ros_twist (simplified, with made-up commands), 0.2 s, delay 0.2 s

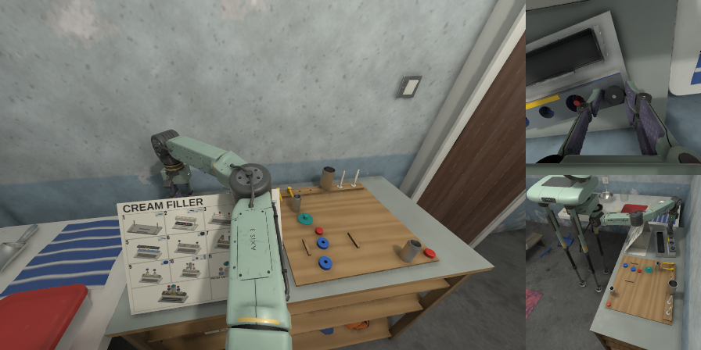R 839 215 876, 0 0 -100, 14 99 0, 37. Base. Head -9 34. Camera 244 -13 1361, 82 -12 -55, -15 -99 0

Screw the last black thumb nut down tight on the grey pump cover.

twist: {linear: {x: 0.000, y: -0.002, z: 0.000}, angular: {x: 0.00, y: 0.00, z: 0.02}}
gripper: {position: 0.020}
cmd_vel: {linear: {x: 0.000, y: 0.000}, angular: {z: 0.00}}
head: {pan: 0.00, tilt: 0.00}
